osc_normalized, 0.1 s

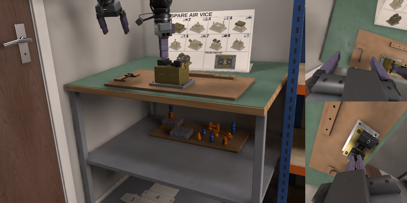R 242 31 131, 1 0 -100, -75 -67 0, 8. L 257 270 222, 37 4 -93, 11 -99 0, 94. Base. Camera -798 -549 341, 80 50 -32, 51 -86 -6

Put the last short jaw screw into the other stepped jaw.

[0.000, 0.000, -0.004, 0.000, 0.000, 0.000, 1.00, 0.000, 0.000, 0.000, 0.000, 0.000, 0.000, -1.00, 0.000, 0.000, 0.000]
